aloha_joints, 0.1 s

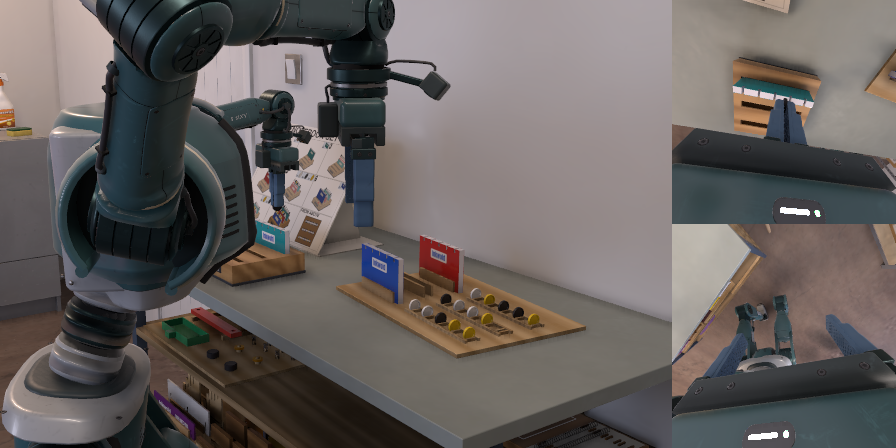R joints -13 133 49 124 -40 87 -123, 290 -200 339, 0 0 -100, 0 -100 0, 110. L joints 100 110 -90 76 -96 99 -4, 194 710 152, -1 0 -100, 50 -87 0, 3. Torso joints 358. Base. Camera 203 -1163 546, 6 97 -23, 100 -6 0
[1.751, 1.927, -1.570, 1.334, -1.674, 1.731, -0.076, 0.03, -0.232, 2.324, 0.854, 2.162, -0.694, 1.516, -2.150, 1.00, 0.358, 0.000, 0.000, 0.000]

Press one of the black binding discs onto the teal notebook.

[1.752, 1.921, -1.578, 1.163, -1.702, 1.706, -0.240, 0.00, -0.233, 2.324, 0.853, 2.165, -0.697, 1.513, -2.149, 1.00, 0.359, 0.000, 0.000, 0.000]
